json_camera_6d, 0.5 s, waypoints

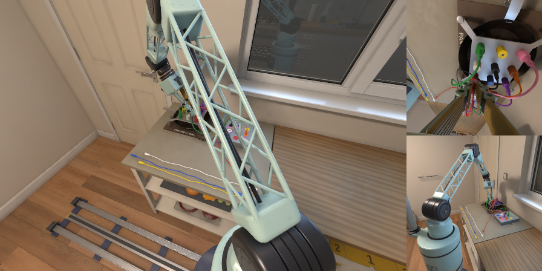R -62 -147 1027, 54 73 42, 35 -65 68, 10. Base. Camera 1560, 0 -71 -71
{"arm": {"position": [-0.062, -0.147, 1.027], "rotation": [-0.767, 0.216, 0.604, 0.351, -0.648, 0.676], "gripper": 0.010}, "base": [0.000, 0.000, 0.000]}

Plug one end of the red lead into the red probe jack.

{"arm": {"position": [-0.063, -0.134, 1.040], "rotation": [-0.769, 0.215, 0.603, 0.350, -0.647, 0.677], "gripper": 0.000}, "base": [0.000, 0.000, 0.000]}
